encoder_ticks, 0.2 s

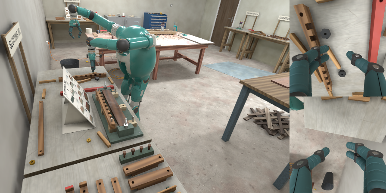R joints 102 93 -72 103 112 -102 41, 398 -372 323, 0 1 -100, 100 -9 0, 38, tips 0 -28 145, 12 27 147, -12 27 147. L joints 96 32 -78 89 -86 84 135, 444 -9 128, -2 -2 -100, 52 85 -2, 40, tips 0 29 145, 12 -28 147, -12 -28 146. Torso joints 483. Base. Camera 1143 1280 721, -63 -59 -51, -71 70 8
3212,3105,1225,3219,3319,889,2510,38,0,-28,145,12,27,147,-12,27,147,3141,2411,1160,3057,1066,3007,3581,40,0,29,145,12,-28,147,-12,-28,146,483,0,0,2048

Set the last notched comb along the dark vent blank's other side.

3212,3105,1225,3219,3319,889,2509,38,0,-27,145,12,27,147,-12,28,147,3148,2311,1149,2938,1050,2990,3624,39,0,29,146,12,-28,147,-12,-28,147,483,0,0,2048
